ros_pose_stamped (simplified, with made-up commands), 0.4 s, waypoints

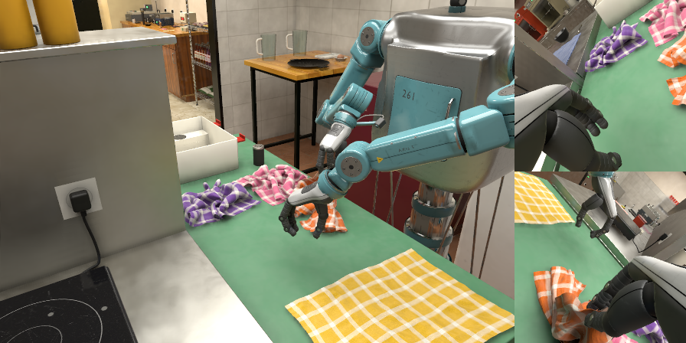R 338 -105 112, 10 2 -99, 97 21 10, 0, tips 15 36 125, 21 51 126, 4 52 125. L 539 47 85, 0 0 -100, -57 82 0, 36, tips 15 -21 124, 21 -72 125, 4 -72 125. Base. Camera 1006 643 601, -45 -78 -44, -86 51 -3
right_pose: {position: {x: 0.3380, y: -0.1048, z: 0.1116}, orientation: {x: 0.628, y: 0.777, z: 0.039, w: 0.034}}
right_gripper: {position: 0.0005}
right_thumb: {thumb_x: 0.0147, thumb_y: 0.0363, thumb_z: 0.1248}
right_index: {index_x: 0.0210, index_y: 0.0510, index_z: 0.1258}
right_middle: {middle_x: 0.0040, middle_y: 0.0525, middle_z: 0.1254}
left_pose: {position: {x: 0.5389, y: 0.0473, z: 0.0849}, orientation: {x: -0.298, y: 0.955, z: 0.002, w: 0.001}}
left_gripper: {position: 0.0358}
left_thumb: {thumb_x: 0.0148, thumb_y: -0.0211, thumb_z: 0.1242}
left_index: {index_x: 0.0212, index_y: -0.0721, index_z: 0.1252}
left_middle: {middle_x: 0.0042, middle_y: -0.0717, middle_z: 0.1249}
base: {forward: 0.0000, left: 0.0000, turn_left: 0.000}

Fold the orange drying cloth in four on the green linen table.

right_pose: {position: {x: 0.2947, y: -0.0924, z: 0.0564}, orientation: {x: 0.641, y: 0.766, z: 0.032, w: 0.031}}
right_gripper: {position: 0.0365}
right_thumb: {thumb_x: 0.0151, thumb_y: 0.0206, thumb_z: 0.1247}
right_index: {index_x: 0.0212, index_y: 0.0723, index_z: 0.1258}
right_middle: {middle_x: 0.0040, middle_y: 0.0725, middle_z: 0.1253}
left_pose: {position: {x: 0.5391, y: 0.0474, z: 0.0849}, orientation: {x: -0.298, y: 0.955, z: 0.002, w: 0.001}}
left_gripper: {position: 0.0361}
left_thumb: {thumb_x: 0.0149, thumb_y: -0.0210, thumb_z: 0.1242}
left_index: {index_x: 0.0212, index_y: -0.0722, index_z: 0.1248}
left_middle: {middle_x: 0.0042, middle_y: -0.0724, middle_z: 0.1246}
base: {forward: -0.0002, left: -0.0002, turn_left: 0.000}
